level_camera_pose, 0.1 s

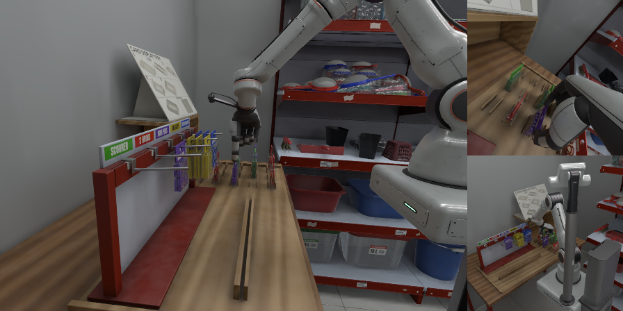R 19 228 954, -6 100 0, 10 1 100, 43, tips 21 22 177, 21 111 178, 9 62 105, -14 57 94, -30 55 85. Base. Camera 356, 1 24 97, 100 -4 0
R505557488494600500510501600043t500500500i500500500m500500500r500500500l500500500 B500500500

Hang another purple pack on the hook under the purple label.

R505557488494600500510501600027t501508499i501491499m500500496r500500496l500500496
